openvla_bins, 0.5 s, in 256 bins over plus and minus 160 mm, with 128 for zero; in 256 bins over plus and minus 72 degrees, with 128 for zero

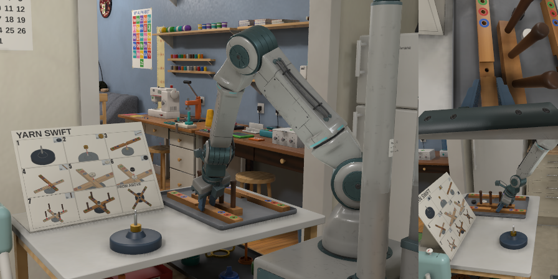R -7 200 1581, -14 74 66, 80 -31 52, 30. Camera 1310, 1 -99 -15

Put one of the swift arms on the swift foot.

134 99 109 128 126 129 3
